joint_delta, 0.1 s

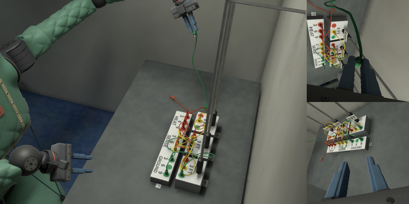R joints 134 72 -121 137 -99 36 68, 630 -204 308, 60 57 -56, 31 -81 -50, 31. L joints 114 74 -90 94 -72 71 105, 801 533 417, 55 -39 -74, 80 1 60, 11. Torso joints 509. Base. Camera 1032 -835 1249, -21 71 -68, 95 30 1

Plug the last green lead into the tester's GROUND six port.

R503499502499507502497500 L548501489528490524482489 T496 B500500500
